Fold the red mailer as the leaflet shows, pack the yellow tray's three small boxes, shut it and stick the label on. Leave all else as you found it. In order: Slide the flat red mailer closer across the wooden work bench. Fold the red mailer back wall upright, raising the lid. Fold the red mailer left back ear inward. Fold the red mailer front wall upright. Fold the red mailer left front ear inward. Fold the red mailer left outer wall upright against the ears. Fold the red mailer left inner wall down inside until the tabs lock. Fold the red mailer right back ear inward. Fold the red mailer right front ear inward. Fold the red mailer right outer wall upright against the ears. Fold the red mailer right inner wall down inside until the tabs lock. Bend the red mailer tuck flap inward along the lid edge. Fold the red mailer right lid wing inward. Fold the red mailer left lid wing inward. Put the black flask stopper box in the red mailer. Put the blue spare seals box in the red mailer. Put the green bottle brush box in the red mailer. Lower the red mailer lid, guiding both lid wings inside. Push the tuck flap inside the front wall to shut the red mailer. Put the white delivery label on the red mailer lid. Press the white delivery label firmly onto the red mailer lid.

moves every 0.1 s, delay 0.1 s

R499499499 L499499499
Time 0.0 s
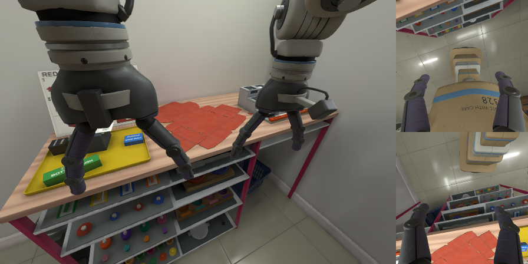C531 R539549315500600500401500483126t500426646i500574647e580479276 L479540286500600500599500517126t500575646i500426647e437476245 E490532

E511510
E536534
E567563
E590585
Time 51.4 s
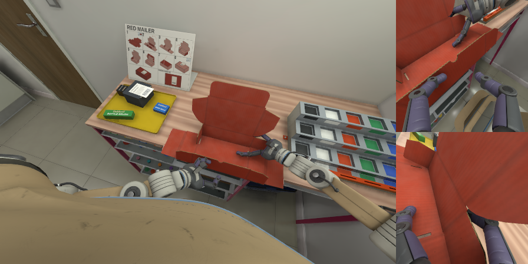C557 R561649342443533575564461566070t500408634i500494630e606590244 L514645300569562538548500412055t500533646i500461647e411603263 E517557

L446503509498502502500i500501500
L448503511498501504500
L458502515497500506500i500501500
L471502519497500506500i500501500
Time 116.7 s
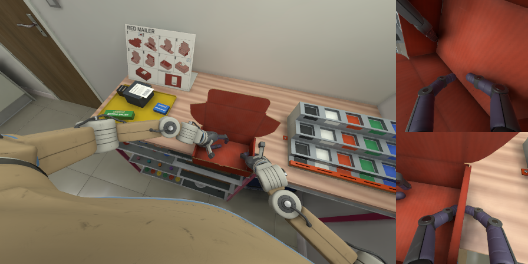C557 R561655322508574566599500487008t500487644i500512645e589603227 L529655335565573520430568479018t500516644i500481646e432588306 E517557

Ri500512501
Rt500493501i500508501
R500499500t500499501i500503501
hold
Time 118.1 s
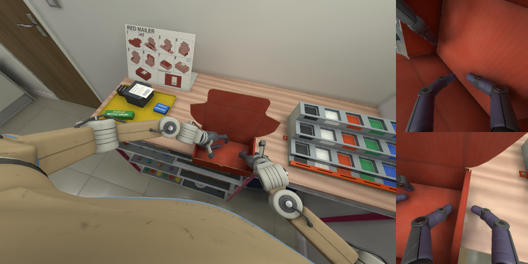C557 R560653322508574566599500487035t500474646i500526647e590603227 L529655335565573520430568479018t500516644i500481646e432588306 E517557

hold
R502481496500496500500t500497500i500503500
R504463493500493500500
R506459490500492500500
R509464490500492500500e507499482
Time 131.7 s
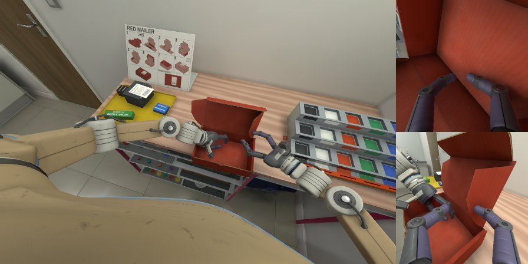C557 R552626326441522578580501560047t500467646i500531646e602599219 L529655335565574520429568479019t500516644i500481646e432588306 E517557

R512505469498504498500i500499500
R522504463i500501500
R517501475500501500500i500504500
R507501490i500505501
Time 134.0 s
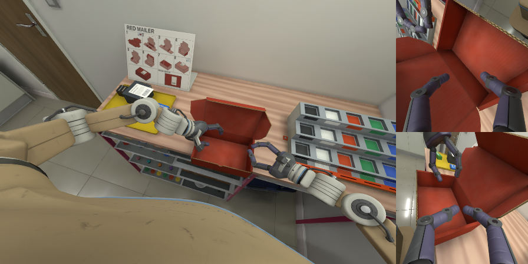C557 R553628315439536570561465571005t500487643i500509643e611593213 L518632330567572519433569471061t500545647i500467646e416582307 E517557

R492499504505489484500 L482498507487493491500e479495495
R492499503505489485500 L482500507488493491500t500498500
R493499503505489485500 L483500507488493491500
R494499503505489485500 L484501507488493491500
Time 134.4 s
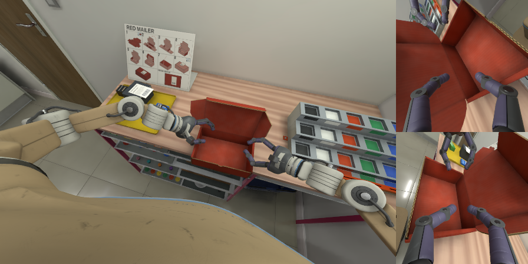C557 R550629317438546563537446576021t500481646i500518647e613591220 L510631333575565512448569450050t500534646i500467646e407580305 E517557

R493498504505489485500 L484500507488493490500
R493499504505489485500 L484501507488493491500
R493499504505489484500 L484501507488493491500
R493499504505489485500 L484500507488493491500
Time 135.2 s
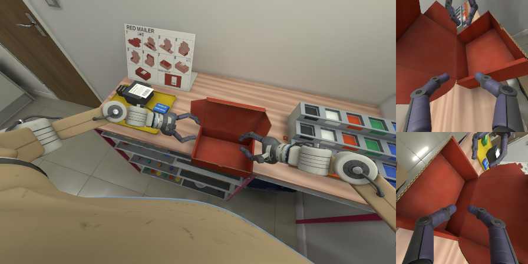C557 R545630321444564553484429569021t500481646i500519647e614587236 L497632340588547509478555420049t500533646i500467646e397580297 E517557

R493503505505489484500 L484500507487493491500
R491505506505489484500 L485500507488493491500
R490509508505490486500 L487500507488493491500
R489523513504493490500 L489501508488493491500
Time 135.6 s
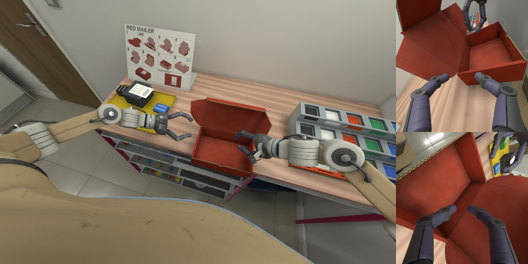C557 R541632324451572550458431559021t500481646i500519647e611585245 L491632343592537510493541409049t500533646i500467646e396581294 E517557

R488536517502496494500 L491501508488493491500
R489542518501498497500e476507514 L495501510488492491500
R491539515 L498500511488492491500
R496528508 L501500513488493491500
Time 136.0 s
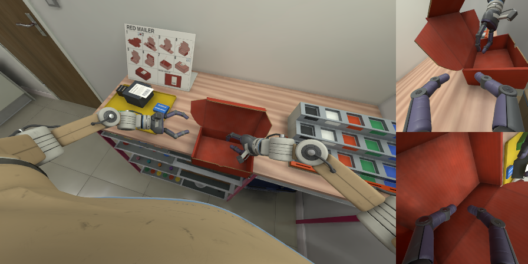C557 R537647331454575548449433554021t500481646i500519647e602587251 L487633348595527514508524403049t500533646i500467646e397584293 E517557

R499519502 L504501514488493491500
R501514499 L505500515488493491500
R501512498 L505501513489493492500
R500509498 L503500508493495495500
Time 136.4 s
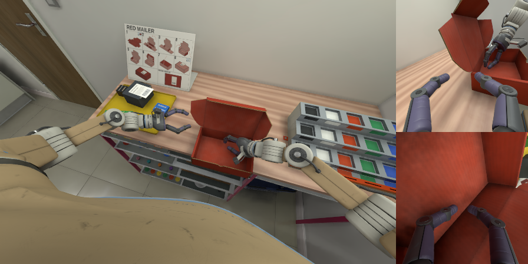C557 R536655333454574549449433554017t500485644i500519647e598589252 L488634354597517520520505402049t500533646i500467646e404587294 E517557

Rt500493503
Rt500489505
Rt500487505 L501499499500500500500
Rt500485506 L501499499
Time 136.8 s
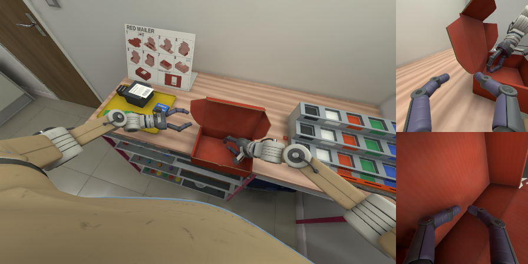C557 R536656333454574549449433554013t500489642i500519647e597590253 L489634356596515522522500403049t500533646i500467646e406588295 E517557

Rt500483506
Rt500482506
Rt500481506
Rt500480506
Rt500478505 L501498499
Rt500477505 L502498499
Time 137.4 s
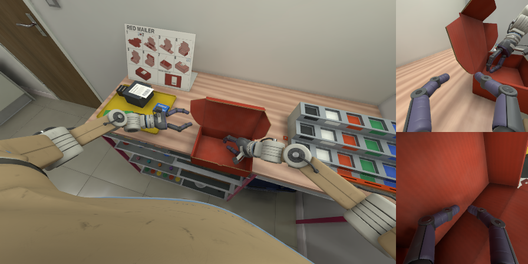C557 R536655334454574549449433554015t500487644i500519647e597590253 L489634356596515522522500403049t500533646i500467646e407588295 E517557

Rt500476505
Rt500476505
Rt500475505
Rt500474505
R502511495t500473505
R502516495t500473505
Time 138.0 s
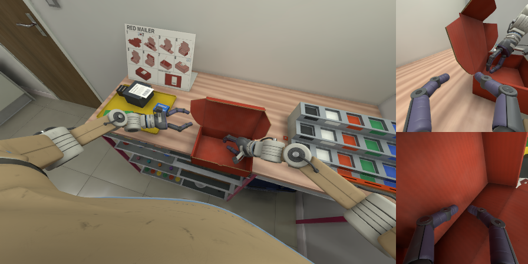C557 R536655334454574550450432554017t500485644i500519647e597589253 L490634356596515522522500403049t500533646i500467646e407588295 E517557

R502517495
Rt500470507
Rt500468507
Rt500466508
Rt500465508
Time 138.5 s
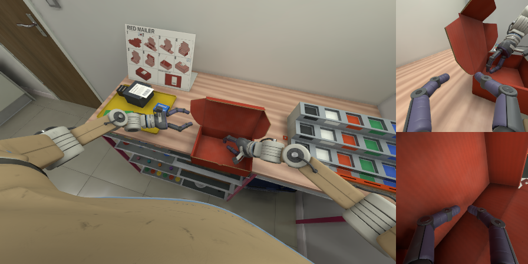C557 R536656334454574550450432554013t500488642i500519647e597590254 L490634357596515522522500403049t500533646i500467646e407588296 E517557

R501514497t500463508 L507498497
R501515497t500462508 L518497493
Rt500461508 L522495488
R501514497t500460507 L516494485
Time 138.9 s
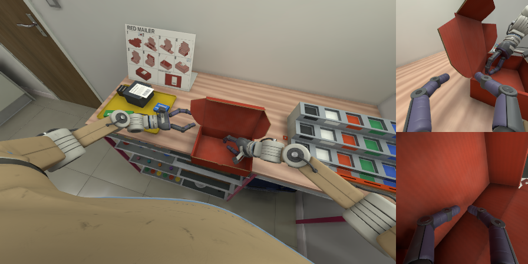C557 R536656334454574550450432554013t500488642i500519647e597590254 L493633356596515522522500403049t500533646i500467646e408589296 E517557

Rt500459507 L506495484500499499500
Rt500459507 L500495484500498499500
Rt500458507 L498496485
R501514496 L498497485500499500500
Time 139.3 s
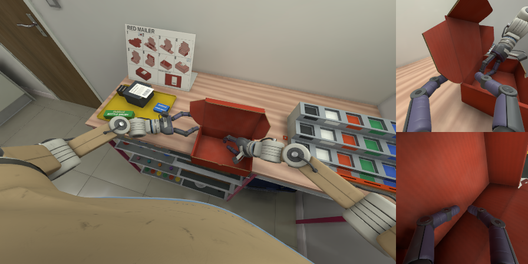C557 R536656334454574550450432554014t500488642i500519647e597590254 L497631349596514524524500403051t500533646i500466646e406592289 E517557

L499497486i500502500
Rt500458506 L500497486
Rt500458506 L503496485500499500500i500505500
Rt500457506 L506496483500498501500e492502485
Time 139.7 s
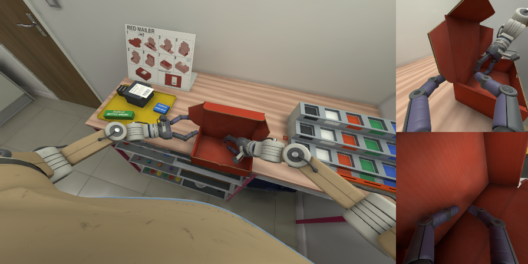C557 R536655334454574550450432554015t500487643i500519647e597590254 L496630343596515525525500403054t500533646i500462647e402593283 E517557

R502514496 L511494482500497502500i500508499e494503484
L517492482500496503500i500509499e499505483
Rt500457505 L523491486499495503500i500510499e505507485
L527491492499494503500i500510499e511509491
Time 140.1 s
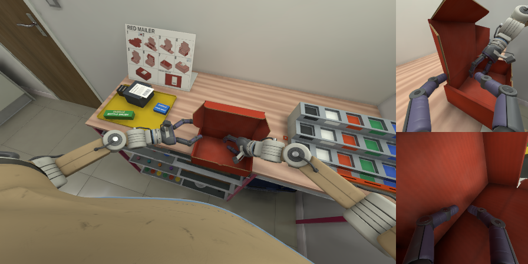C557 R536655334454574550450432554016t500485644i500519647e597589254 L500629337594518529529500404054t500533646i500463647e400595277 E517557

L528492498499494503500i500509499
L528493503499494503500
L519496501499494503500i500507499
R502515495 L504500492499494503500
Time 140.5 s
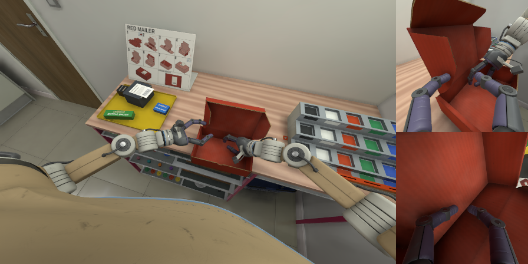C557 R536655335454574550450432554017t500484644i500519647e597590254 L511626337590522538539500408047t500533646i500470646e406598274 E517557

L485504483499496503500i500502500
L466504480499497502500
L466502484i500497500
L481501491i500495500
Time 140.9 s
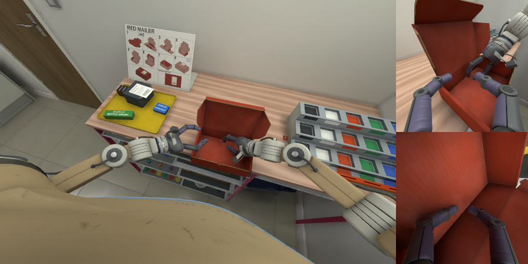C557 R536655335454573550450432553018t500484644i500519647e597590254 L502627330586527543544500410044t500533646i500473646e401598266 E517557

hold
Li500496500
hold
hold
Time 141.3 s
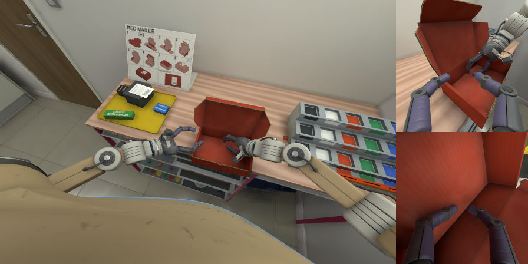C557 R536655335454573550450432553018t500484644i500519647e597590254 L499628329586526543544500410049t500533646i500467646e397596264 E517557

hold
L501501501
Rt500460505 Li500500501
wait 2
R503509495 L498498502500499502500
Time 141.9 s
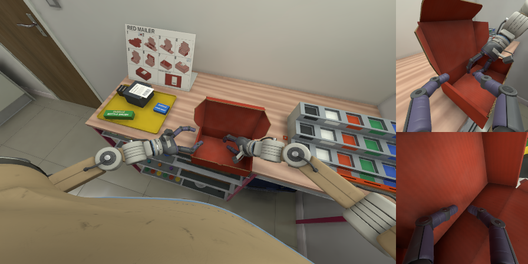C557 R536655335454573550450432553018t500484644i500519647e597590254 L499628329586526543544500410050t500533646i500467647e397596264 E517557

R502503496498501500500 L495497504500498503500
R502499498499507500500 L493497504499498504500
R502498500500512501500t500465503 L493497502499499504500
R503500505501515501500t500470502 L494496502500499505500
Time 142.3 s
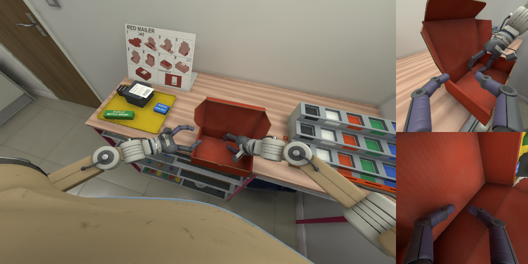C557 R535653335455573551452432555026t500476647i500519647e597590253 L497628330585529544546501411050t500533646i500467647e396595263 E517557

R504502511501514501500t500476501 L494496503500498504500
R506504517501509500500t500482501 L493497504499498504500
R508506522t500487501 L493498504499498504500
R510506525t500510497i500486494 L494498504499498505500
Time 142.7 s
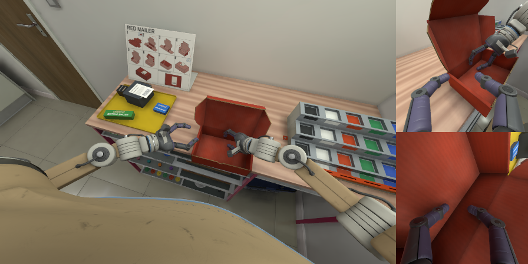C557 R536651340464572559463431562036t500466648i500518647e594592253 L494627332582535546548503412050t500533646i500467647e394593266 E517557

R511506525t500529490i500469484 L494498504499498505500
R510504525t500539482i500458472 L494497504499498504500
R507498521t500531485i500471481 L494496503500498504500
R504492507t500494504i500525510 L493496501500499504500
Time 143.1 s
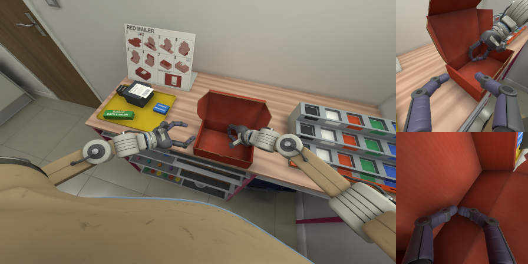C557 R539652348465573559463431562000t500483643i500500638e589588259 L491626333578540547550505414050t500533646i500467647e392592266 E517557

R500486492500501501500i500523510 L493497501499499504500
R504475477499504504500i500521509 L494497502499498504500
R509466468497508507500e529506475 L494497503500498504500
R515460465496510509500e531503474 L494497503500498504500
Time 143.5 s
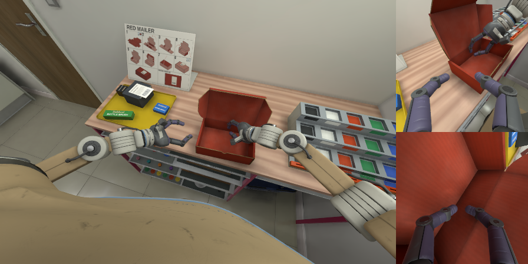C557 R540647348464572560466431563018t500482645i500516646e593588257 L488625335574546549552507415050t500533646i500467647e390590267 E517557

R518459467495512511500 L493497503499498505500
R519467470495513512500 L493497503499498505500
R518476471494513512500 L493497503499498504500
R518484471494513513500 L494496503500498504500
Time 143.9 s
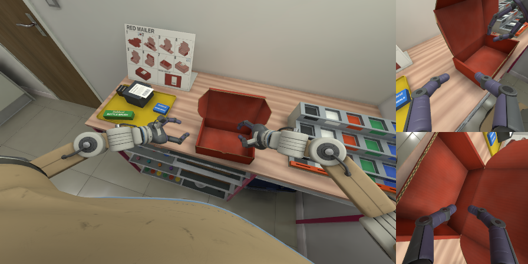C557 R547632335464571561487431572021t500481646i500519647e604590246 L485625337570551550554510416050t500533646i500467647e388588269 E517557

R517489472495513513500 L494497503500499504500
R517492472495513513500 L494497503499499504500
R517492473495513513500 L493497503499498504500
R518492474495513513500 L493497503499498505500
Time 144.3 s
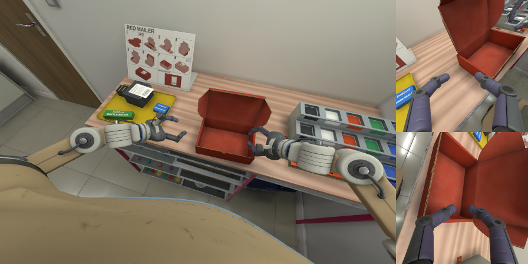C557 R553627325463569563510436576021t500481646i500519647e611590235 L482624338566554551555512417050t500533646i500467647e387587272 E517557

R519492476495513513500 L493497503499498505500
R522493480495513513500 L494497503499498504500
R526493484495513513500 L493497503499498504500
R530493487495512514500 L493497503499499504500
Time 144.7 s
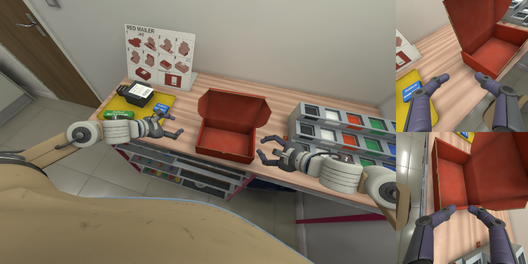C557 R562624314463567565539448576021t500481646i500519647e617588223 L479623340561560553557514419050t500533646i500467647e386585275 E517557

R532493490495512514500 L493497503500499504500
R534493491495512514500 L493497503500498504500
R533493491495512513500 L493497503499498504500
R533493491495512513500 L493497503499498505500
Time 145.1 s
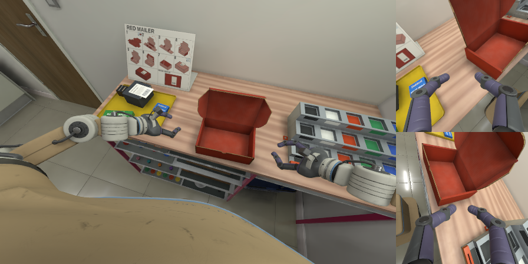C557 R575621310461564567561464570021t500481646i500519647e623582213 L475623342556563553558517420050t500533646i500467647e385583278 E517557

R531494492496511513500 L493498503499498504500
R520496495497507508500 L496498501
R507497498499503503500 L498498500500500501500
hold
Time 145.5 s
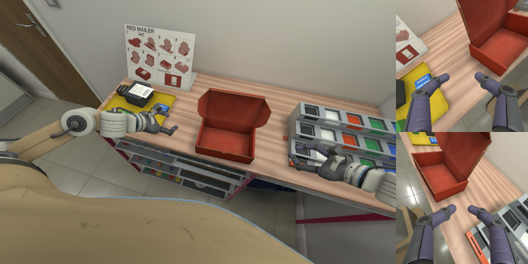C557 R587619307461562568576480562021t500481646i500519647e627577206 L473622344551567554558519421050t500533646i500467647e385581281 E517557

R499499499
hold
hold
R499499498
R499499497 L499498498
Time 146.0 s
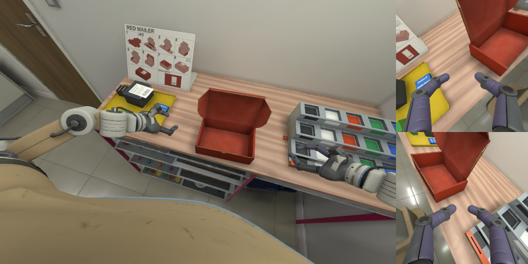C557 R587619307461561568576480562021t500481646i500519647e627577206 L473622344551567554558519421050t500533646i500467647e385581281 E517557

hold
L499499498
hold
hold
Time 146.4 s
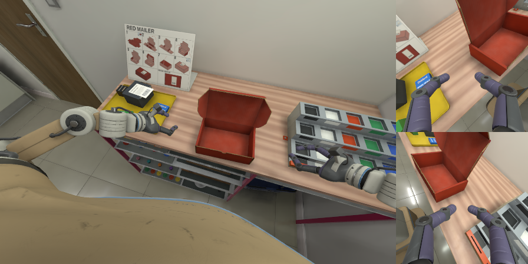C557 R587619307461562568576480562021t500481646i500519647e627576205 L473622343551567554558519421050t500533646i500467647e385581281 E517557

R499497499 L499497499
R499492499e501492501 L499492499e501495500
R500484499e500485501 L499484499e503489498
R500476499e499480501 L500477499e504484499
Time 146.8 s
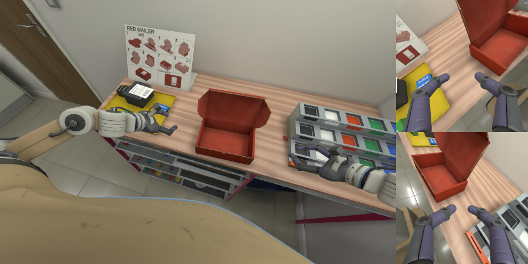C557 R587618307461562569576480562021t500481646i500519647e628577205 L473622343551567554558519421050t500533646i500467647e385582281 E517557

R499471498e500478502 L500471499e503480501
R499473499e500479502 L500473499e503480501
R500478499e499481501 L499478499e503482499
R500479499e498481501 L499479499e503483498
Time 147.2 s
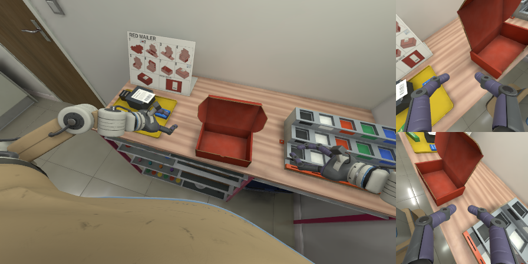C557 R587617307461562568576480562021t500481646i500519647e628577206 L473620343551567554558519421050t500533646i500467647e386583281 E517557

R499480499e498482501 L500480499e504484497
R499484499e496484500 L500483499e505486494
R500491499e497491500 Le504493494
hold
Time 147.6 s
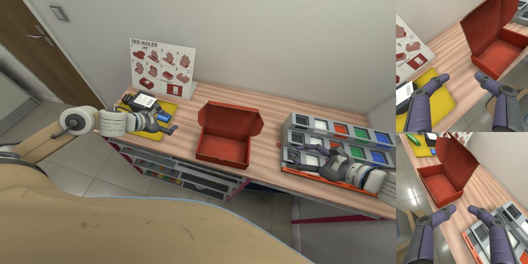C557 R587619307461562568576480562021t500481646i500519647e627578206 L473622344551567554558519421050t500533646i500467647e387585279 E517557

hold
hold
hold
L499498499
B499503497
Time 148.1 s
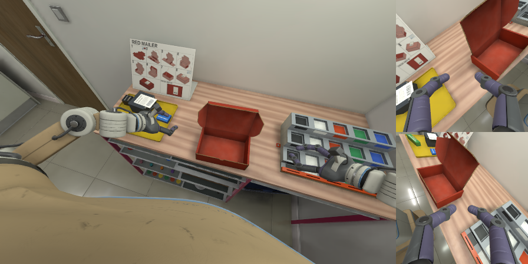C557 R587619307461562568576480562021t500481646i500519647e626578205 L473622343551567554558519421050t500533646i500467647e388585278 E517557

B497508492
B495515486
B493522480
B491529475
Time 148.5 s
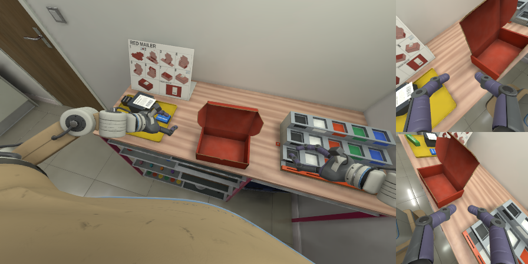C557 R587619307461561568576480562021t500481646i500519647e624578204 L472622343551567554558519421050t500533646i500467647e386585279 E517557

B488534470
R498498499 B487539465
B486545459
B485549456
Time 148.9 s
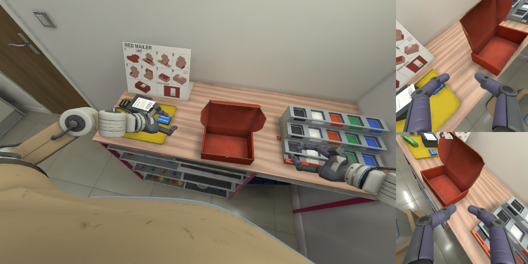C557 R587619307461561568576480562021t500481646i500519647e626578205 L472622343551567554558519421050t500533646i500467647e387585278 E517557

B483553452
B483555451
B482558448
B482559447
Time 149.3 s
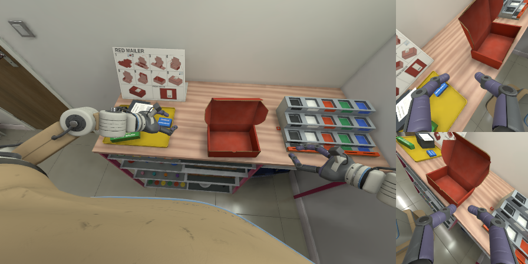C557 R587619307461561568576480562021t500481646i500519647e626578206 L472622344551567554558519421050t500533646i500467647e387585278 E517557

B482559447
B482560447
B483557449
B483556449
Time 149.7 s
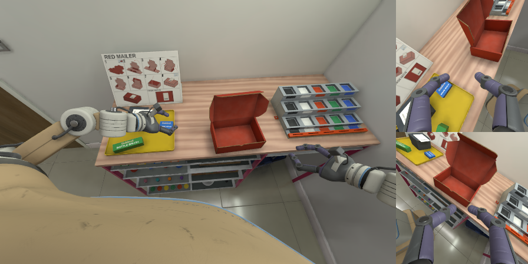C557 R587619307461561569576480562021t500481646i500519647e627578206 L473622344551567554558519421050t500533646i500467647e388585279 E517557

B484552453
B485550456
B486545460
B487540464
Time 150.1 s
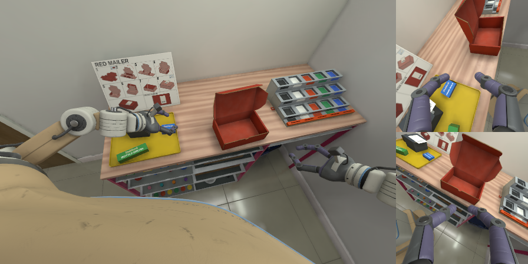C557 R588619307461562569576480562021t500481646i500519647e627578206 L473622344551567554558519421050t500533646i500467647e388585279 E517557

B489534469
B491528474
B493522480
B495516486
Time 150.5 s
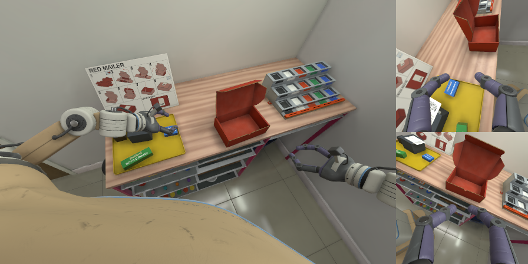C557 R588619307461562568576480562021t500481646i500519647e627578206 L473622344551567554558519421050t500533646i500467647e389585279 E517557

B497509492
hold
hold
hold
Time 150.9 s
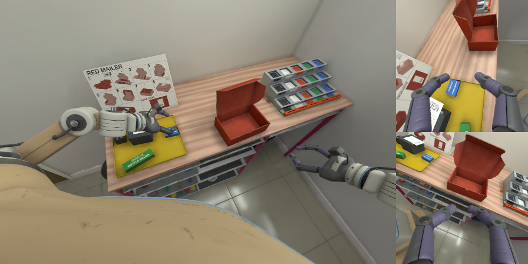C557 R588619307461562568576480562021t500481646i500519647e627578205 L473622344551567554558519421050t500533646i500467647e389585278 E517557

hold
hold
hold
hold
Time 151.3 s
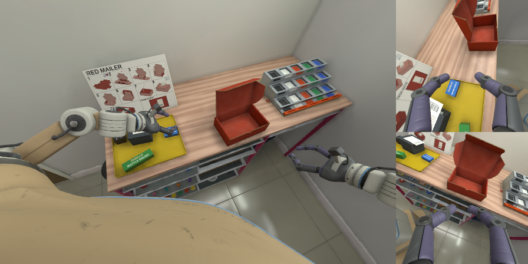C557 R587619307461562568576480562021t500481646i500519647e626578205 L473622344551567554558519421050t500533646i500467647e387585278 E517557

hold
E502500
E515495
E536488
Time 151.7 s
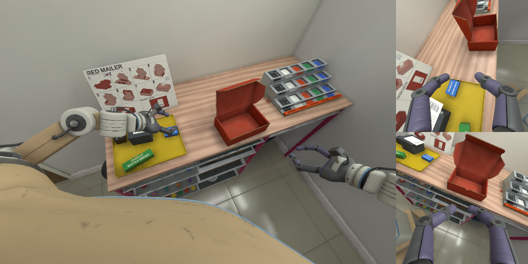C557 R588619307461562569576480561021t500481646i500519647e626578205 L473622344551567554558519421050t500533646i500467647e388585279 E517557

E553482
E553482
hold
hold
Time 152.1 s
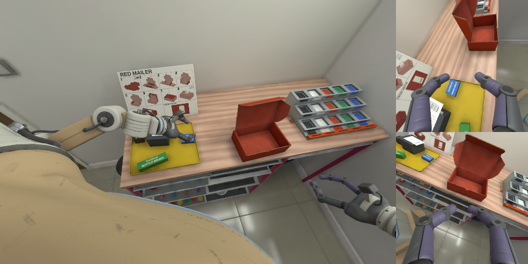C553 R600620288475562575587480546021t500481646i500519647e618579180 L495623346561567543541519411050t500533646i500467647e399586299 E528553

hold
hold
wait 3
L498499500
L494502507501500502500
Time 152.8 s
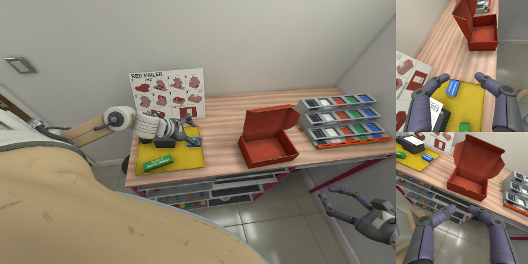C552 R602620283478562576588480542021t500481646i500519647e616579176 L499623346562567540538519409050t500533646i500467647e401586302 E531553

L486508520504500506500e502501501
L474514535506499510500e503503500
L459520547506499514500e503502500
L445525553506500518500e503501501
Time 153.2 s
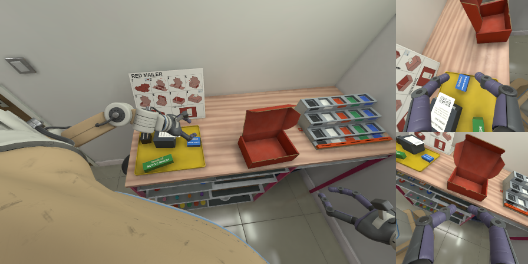C552 R602620283478562576588480542021t500481646i500519647e616579176 L491628357555571545536528411050t500533646i500467647e401586303 E531553

L433528552504500520500e503502500
L422530547501500520500e503502500
L418531535497502517500e503502500
L418532520494503514500e503502500
